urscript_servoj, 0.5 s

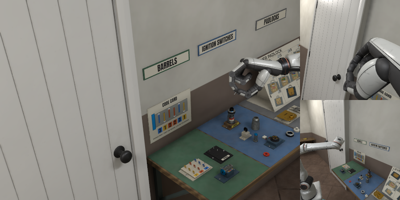R joints 20 -14 100 46 108 -95, 463 147 445, 3 74 -67, 58 53 62, 0, tips 24 57 155, 27 74 157, 9 62 95, -14 58 85, -30 57 77. Torso joints 338. Base. Camera -526 939 1144, 79 -36 -49, -45 -89 -8
servoj([0.3541, -0.2495, 1.7476, 0.8103, 1.8781, -1.6613])
rq_move(255)
set_thumb([0.024, 0.057, 0.155])
set_index([0.027, 0.074, 0.157])
set_middle([0.009, 0.062, 0.095])
set_ring([-0.014, 0.058, 0.085])
set_little([-0.030, 0.057, 0.077])
set_torso([0.338])
set_base([0.000, 0.000, 0.0000])

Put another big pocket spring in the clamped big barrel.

servoj([0.2728, -0.3017, 1.9078, 0.6836, 1.5627, -1.5703])
set_thumb([0.025, 0.060, 0.153])
set_index([0.028, 0.071, 0.155])
set_middle([0.009, 0.062, 0.096])
